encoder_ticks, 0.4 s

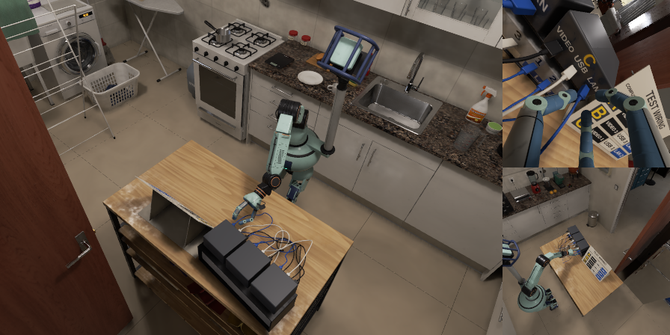R joints -21 37 98 49 -34 28, 700 173 173, 90 -8 -43, 13 -89 43, 32, tips 0 -24 147, 20 12 146, -21 12 147. Torso joints 291. Base. Camera 1478 800 1574, -56 -41 -72, -64 76 6
1804,2464,3161,2604,1662,2363,32,0,-24,147,20,12,146,-21,12,147,291,0,0,2048

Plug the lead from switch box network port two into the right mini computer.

1787,2384,3226,2646,1663,2326,33,0,-25,146,21,12,146,-21,13,147,291,0,0,2048
